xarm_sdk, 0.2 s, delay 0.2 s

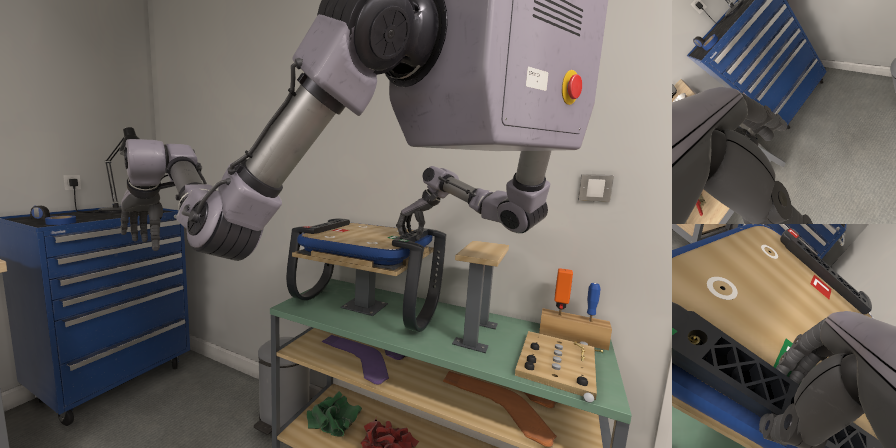R 545 -387 1009, -1 0 -100, 91 42 -1, 34, tips 15 22 124, 23 70 125, 5 71 125, -13 70 122, -32 68 110. L 592 425 1066, 0 0 -100, -100 0 0, 96, tips 15 12 123, 26 -105 124, 5 -106 125, -16 -106 122, -40 -102 103. Base. Camera -365 529 1263, 82 -54 -17, -55 -84 2
right.set_servo_cartesian([545.4, -386.9, 1008.7, -179.6, 0.0, 115.0])
right.set_gripper_position(302)
right.move_thumb(15.4, 21.7, 124.4)
right.move_index(22.6, 70.4, 125.0)
right.move_middle(5.0, 71.2, 124.9)
right.move_ring(-12.8, 70.3, 122.0)
right.move_little(-32.4, 67.5, 109.7)
left.set_servo_cartesian([592.2, 424.9, 1065.8, -180.0, 0.0, -89.9])
left.set_gripper_position(850)
left.move_thumb(15.0, 12.0, 123.1)
left.move_index(25.9, -105.4, 124.4)
left.move_middle(5.0, -106.2, 125.3)
left.move_ring(-16.1, -106.4, 121.7)
left.move_little(-39.7, -102.0, 103.2)
base.move(0.0, 0.0, 0.0)

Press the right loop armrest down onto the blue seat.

right.set_servo_cartesian([544.6, -385.2, 1008.2, -179.6, 0.1, 115.0])
right.set_gripper_position(170)
right.move_thumb(16.4, 35.7, 121.4)
right.move_index(21.6, 63.4, 124.0)
right.move_middle(5.0, 67.2, 123.9)
right.move_ring(-12.9, 69.5, 121.7)
right.move_little(-32.4, 65.5, 109.7)
left.set_servo_cartesian([592.2, 424.9, 1065.6, -180.0, 0.0, -89.9])
base.move(-0.1, 0.0, 0.0)
